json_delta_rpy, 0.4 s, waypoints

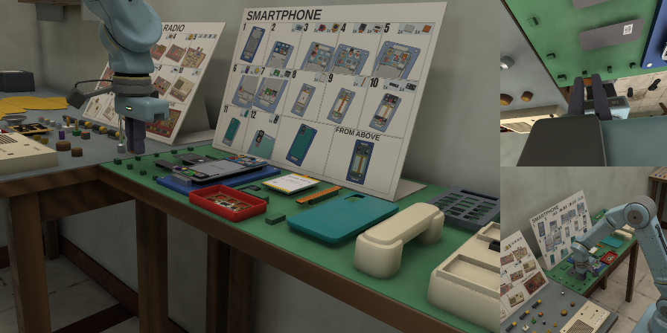R 489 46 43, 0 0 -100, 0 -100 0, 11. Camera 104 -597 222, 70 66 -28, 69 -72 4

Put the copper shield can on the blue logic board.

{"arm": {"position": {"x": 96.6, "y": -108.3, "z": 17.1}, "grip": 0.11}}
